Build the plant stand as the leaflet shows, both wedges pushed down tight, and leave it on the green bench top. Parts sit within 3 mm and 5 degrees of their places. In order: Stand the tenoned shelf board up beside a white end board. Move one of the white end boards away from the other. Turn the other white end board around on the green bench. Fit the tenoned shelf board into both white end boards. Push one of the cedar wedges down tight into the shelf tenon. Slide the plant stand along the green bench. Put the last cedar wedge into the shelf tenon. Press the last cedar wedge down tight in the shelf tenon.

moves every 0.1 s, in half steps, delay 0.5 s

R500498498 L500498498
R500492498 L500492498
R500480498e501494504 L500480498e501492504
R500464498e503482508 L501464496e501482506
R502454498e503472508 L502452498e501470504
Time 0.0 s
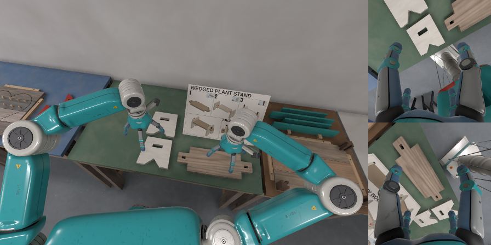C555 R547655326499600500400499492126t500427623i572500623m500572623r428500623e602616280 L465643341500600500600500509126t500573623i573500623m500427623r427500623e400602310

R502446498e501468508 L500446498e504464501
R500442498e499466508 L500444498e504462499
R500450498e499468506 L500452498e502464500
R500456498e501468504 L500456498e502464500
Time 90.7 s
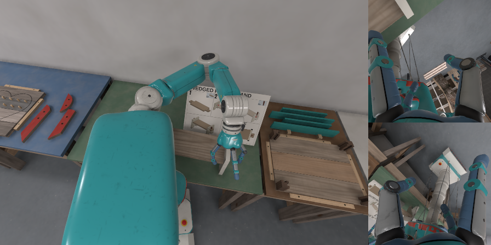C555 R550675201499588547400501496073t500456623i594500610m500543623r404500609e491600145 L544645311502587450600500504076t500545623i597500608m500455623r404500608e533614407

hold
hold
L501496504500502500500t500499500m500501500 B500500500
L512488520502510498500t500491500m500509500
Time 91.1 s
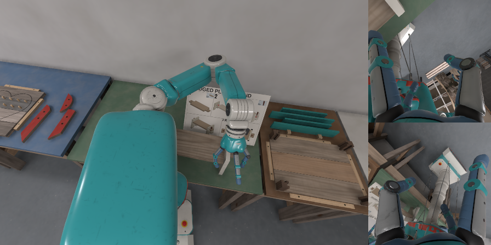C555 R549675199500588547400501498073t500456623i594500610m500543623r404500609e488600145 L545645309501587450600500502076t500545623i597500608m500455623r404500608e536614406

L528480544503520495500t500488500m500512500
R493498495500502500500 L538474554505530493500t500488500m500512500
L538466560506536489500t500487500m500512500
R496496499500500500500 L541468576506538489500t500496500m500504500
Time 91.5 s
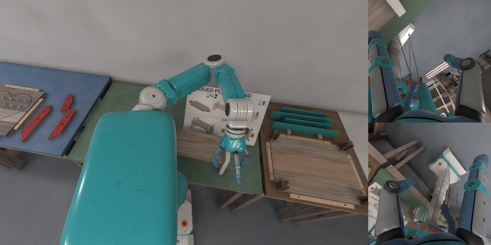C555 R550675200499588547400501497073t500456623i594500610m500543623r404500609e490600145 L546644310501587450600500503076t500545623i597500608m500456623r404500608e535614407

L541474584506536491500t500491497i499500501m500512496r502500502
R502498502 L530480590506536491500t500496500i499500500m500504500r499500500
R498498500 L516482595508538490500m500504500
R498496500 L508488602508538488500t500497499m500505499r501500500
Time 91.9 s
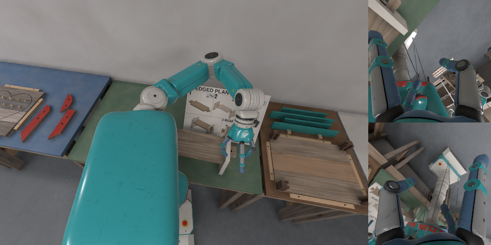C555 R549675199500588547400501498073t500456623i594500610m500543623r404500609e489600145 L552640319497588453599496485053t500533623i597500608m500467623r404500608e534614410

L504494605506536491500t500486494i499500500m500521491r502500502
R502498502500498500500 L503496609506536491500t500496499i503500497m500504499r499500499
L499496610506538491500t500493498i502500498m500508497r500500499
L497498611506538491500t500508504i507500494m500489505r497500497
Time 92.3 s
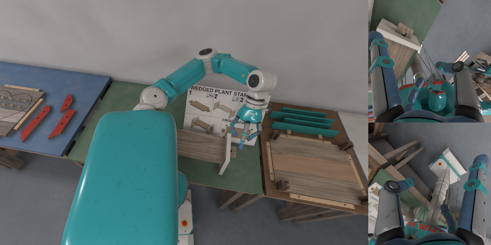C555 R549675199500588547400501498073t500456623i594500610m500543623r404500609e488600145 L560636337491591459590490458035t500524623i595500610m500475622r404500609e528613416

L497498611506538491500r497500497e452478526
L499498610508538490500i505500495r498500498e448472525
L499496610508538488500i501500499r498500498e451470520
L498498613506538491500e460476514
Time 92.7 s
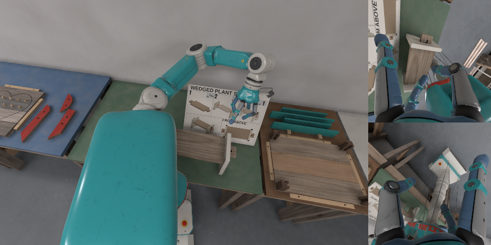C555 R549675199499588547400501497073t500456623i594500610m500543623r404500609e488600145 L561635361487593466575486435017t500516620i591500613m500486619r406500611e519612423

L499498610506536491500r498500498
L499498610506536491500r498500498e469482508
L497498611508538488500
L497500609508538488500
